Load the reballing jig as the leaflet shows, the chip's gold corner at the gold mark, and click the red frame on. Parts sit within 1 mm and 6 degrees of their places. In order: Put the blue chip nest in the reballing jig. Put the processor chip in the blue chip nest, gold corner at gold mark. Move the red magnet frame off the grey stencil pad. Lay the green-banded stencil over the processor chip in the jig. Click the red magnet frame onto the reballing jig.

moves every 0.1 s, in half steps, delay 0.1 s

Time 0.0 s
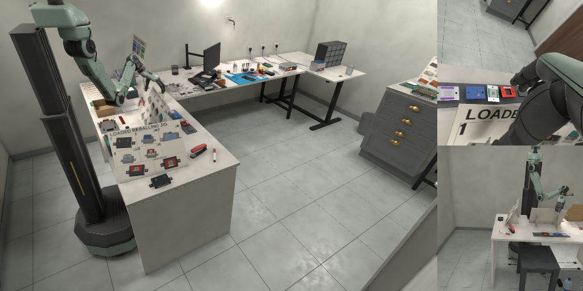C535 R383690691501600502600499494115t519487648i527625649m505626650r484626645e336675613

hold
R504490511
R514476528
R522464546
R526456556
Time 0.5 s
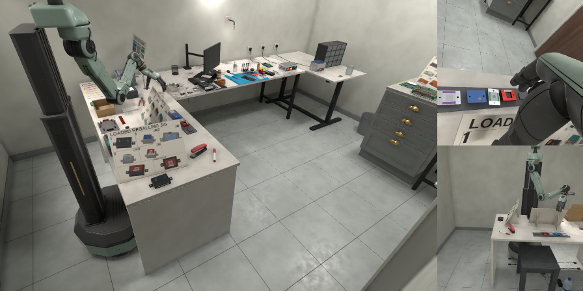C535 R385686697501600502600499494115t519487648i527625649m505626650r484626645e338671620

R526440542502496498500
R524424516505490495500
R525430481510478489500
R527450453513466484500
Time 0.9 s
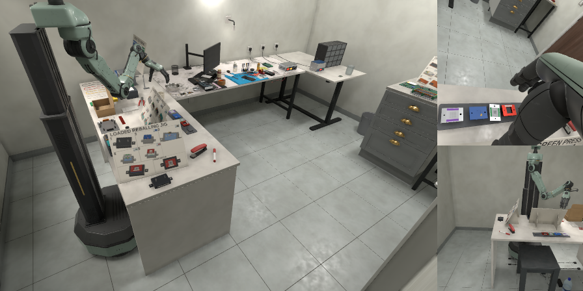C535 R391671701505600506600495503115t519487648i527625649m505626650r484626645e341667626

R531464438513460480500
R534470436514454476500
R537472439514452474500
R542470450513454470500
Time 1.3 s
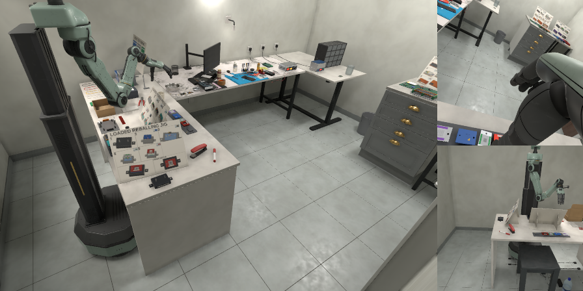C535 R400663688518596520591476535115t519487648i527625649m505626650r484626645e341677607

R548470461511454467500
R553472469507454467500
R554472474507456465500
R554472478505458464500
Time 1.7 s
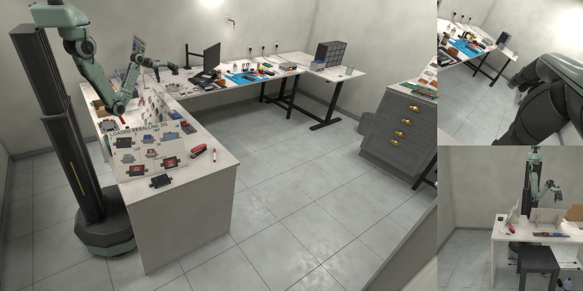C535 R412656682532588534564453561115t519487648i527625649m505626650r484626645e343681592

R554474480503460464500
R554476480503464464500
R549478481503468466500
R539482485502476472500
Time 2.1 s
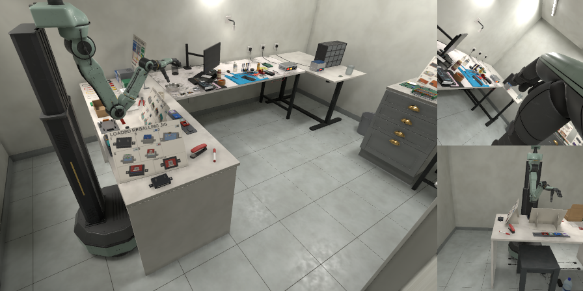C535 R424650678544577546529439574115t519487648i527625649m505626650r484626645e346682586

R528488490501484480500
R513494496499492490500
R502498498
hold
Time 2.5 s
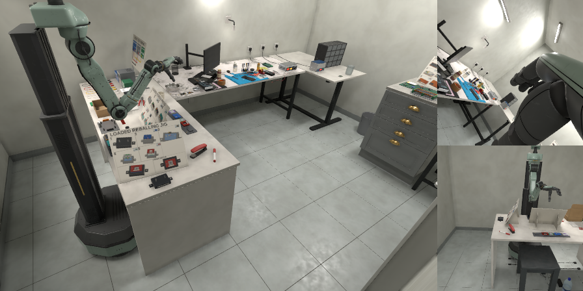C535 R427648677547573550517437576115t519487648i527625649m505626650r484626645e348682586

hold
Rm500499500
Ri498500500m500482499r500490501
Ri495500500m500452485r500456495
Ri493500499m502436458r502427464
Rm503450445r503438441
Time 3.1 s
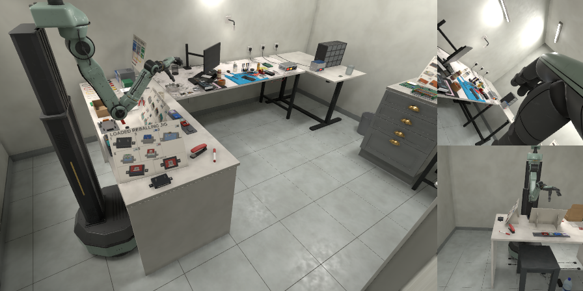C535 R427648677547573550518437576101t519487648i524625649m505589642r484595644e348682585

Rm503477458r503470447
Rm501494481r501494472
Rm500499494r500500489
Rr500501494
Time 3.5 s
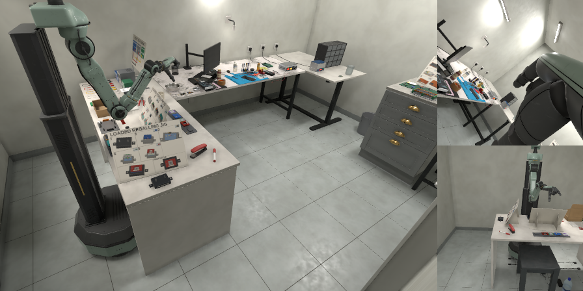C535 R427648677547573550518437576083t520487648i520625648m508553591r487548584e348682585

Rr500501497
B497500497
B493500492
B489500486
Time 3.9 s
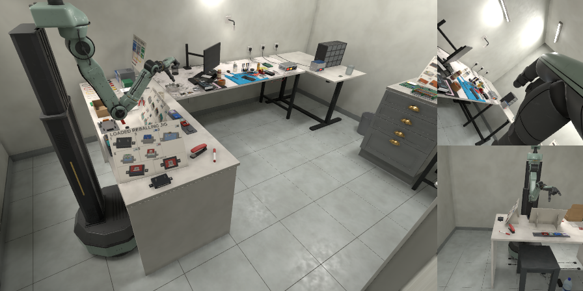C535 R428648676547573549518437576083t520487647i520625648m508553590r486549580e347682585

B485500481
B480500476
R500498498 B476501471
B472501465
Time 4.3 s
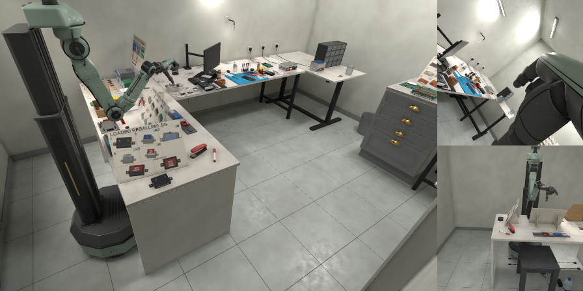C535 R427648665550573546523437574083t520487647i520625648m508553590r486549580e341682579

B468501463
B465501458
B462502453
B458502449
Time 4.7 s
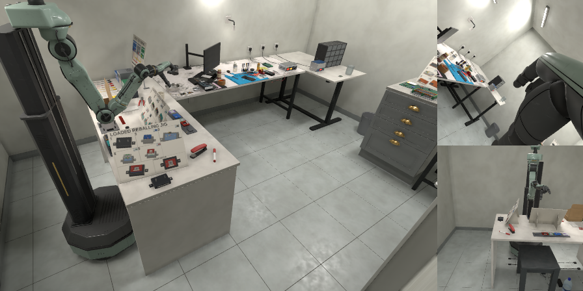C535 R425648645556573540532437571083t520487647i520625648m508553590r486549580e328682570

R500500498 B455502448
B453502444
B451503440
B448503438
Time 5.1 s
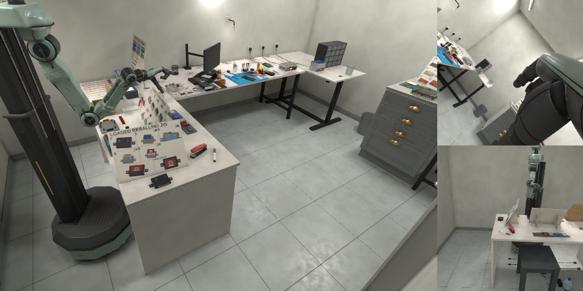C535 R417648614563573528545437563083t520487647i520625648m508553590r486549580e309682560

B446503437
B445503435
B444504433
B444504432
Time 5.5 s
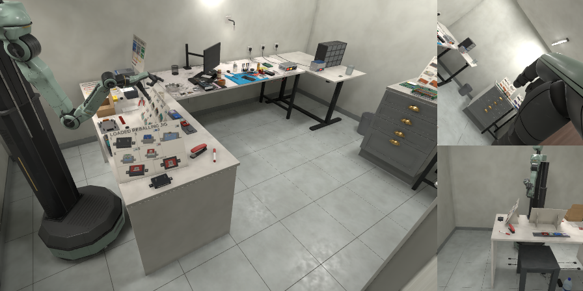C535 R403648588566573517556437554083t520487647i520625648m508553590r486549580e284682554

R500500500 B443504433
B443504434
B444504434
B445504434
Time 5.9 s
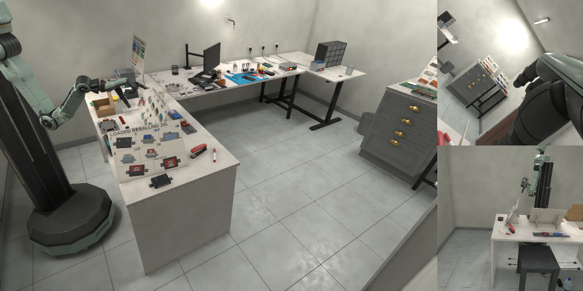C535 R382648560569573502566437541083t520487647i520625648m508553590r486549580e258682552

B445504436
B446504438
B448504439
B451503442
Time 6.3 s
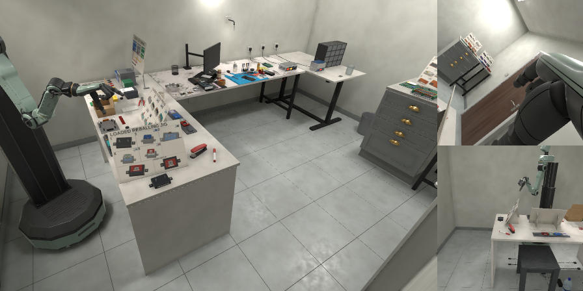C535 R356648539567573488573437526083t520487647i520625648m508553590r486549580e234682556

B453503446
B455503447
B458503450
R502500502 B462502455
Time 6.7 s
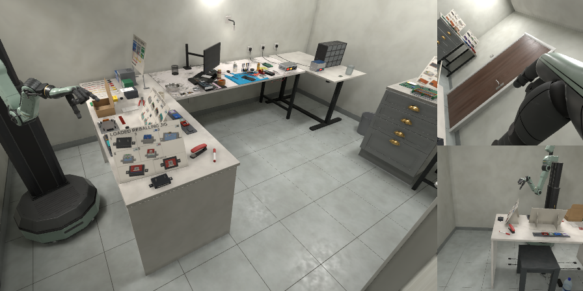C535 R331648525564573476576437513083t520487647i520625648m508553590r486549580e214682563

B465502460
B468502463
B472502468
B476501474
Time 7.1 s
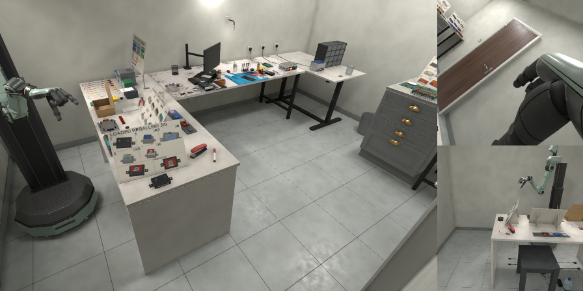C535 R311648517561573468577437503083t520487647i520625648m508553590r486549580e201682570

B480501480
R502502500 B484501483
R504502501 B488501487
B493501492
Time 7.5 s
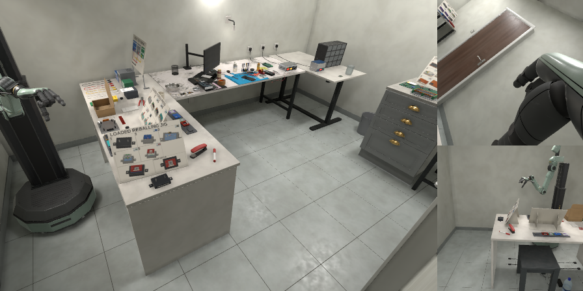C535 R300648516558573464578437498083t520487647i520625648m508553590r486549580e195682575

hold
B501501498
B505501497
R500500500 B510501497
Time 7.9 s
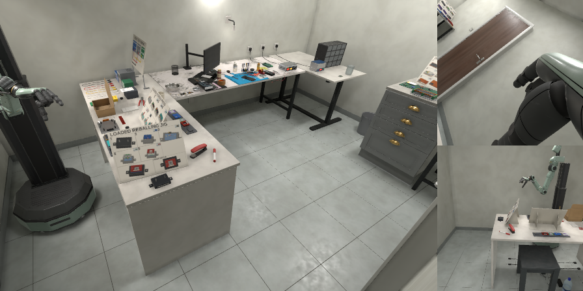C535 R300648516558573464578437498083t520487647i520625648m508553590r486549580e195682575

B514501496
B517501494
B521500493
B525500493
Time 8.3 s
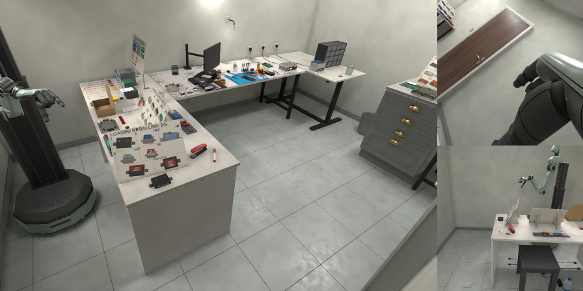C535 R304648511558573464578437498083t520487647i520625648m508553590r486549580e199682569

B529500493
B532500493
B536500492
B539499492
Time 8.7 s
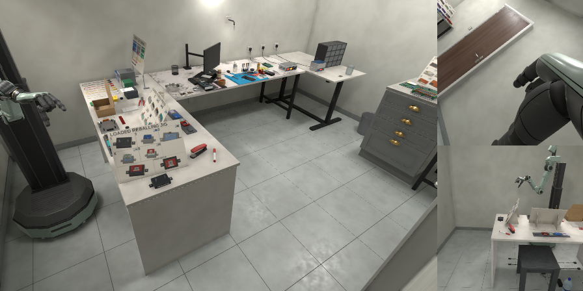C535 R311648500558573464578437498083t520487647i520625648m508553590r486549580e207682557

B542499492
B545499494
B548499495
B551499495
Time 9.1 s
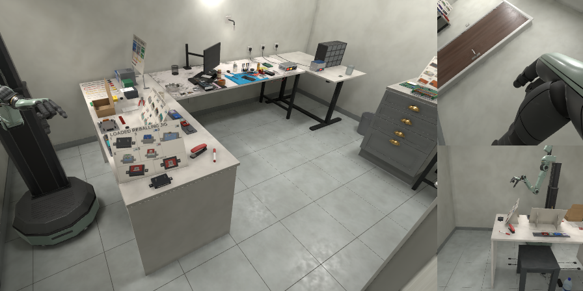C535 R321648482558573464578437498083t520487647i520625648m508553590r486549580e218682540

B553499496
B555499497
B558498498
B560498498
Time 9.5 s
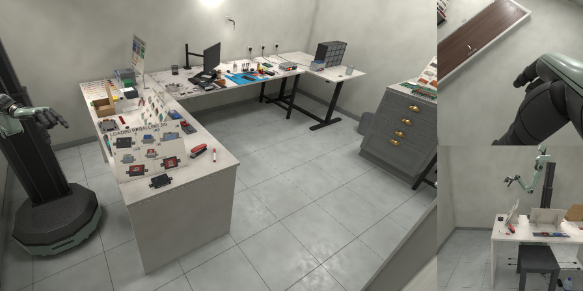C535 R334648461558573463578437497083t520487647i520625648m508553590r486549580e231682518

B561499501
B562499502
B563499501
B565499501
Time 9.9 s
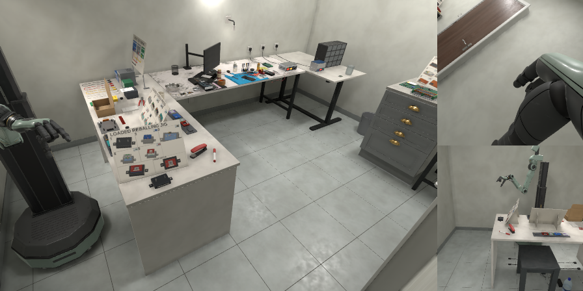C535 R348648437558573463578437497083t520487647i520625648m508553590r486549580e245682494

B565499502
B566499502
B566499502
B566500502
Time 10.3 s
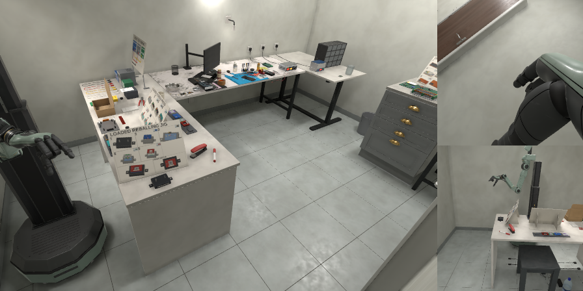C535 R363648411558573463578437497083t520487647i520625648m508553590r486549580e261682469

B565500502
B565500500
B564500500
B563500500
